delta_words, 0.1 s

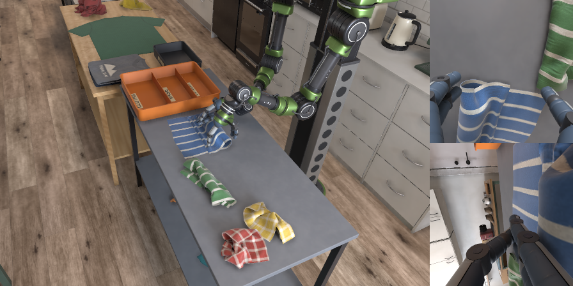R -15 1000 1335, -86 31 -41, 28 95 13, 0, tips 0 19 142, 12 21 158, -12 22 158. L 82 972 1147, 0 100 0, -84 0 -54, 112, tips 0 65 145, 12 -63 147, -12 -64 147. Base. Camera 1083, 4 65 76, 100 -5 0

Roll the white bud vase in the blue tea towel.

R right 1 down 2 away 1t500519488i500491499m500492499 L right 0 open 1t500500500i500500500m500500500 B500500500
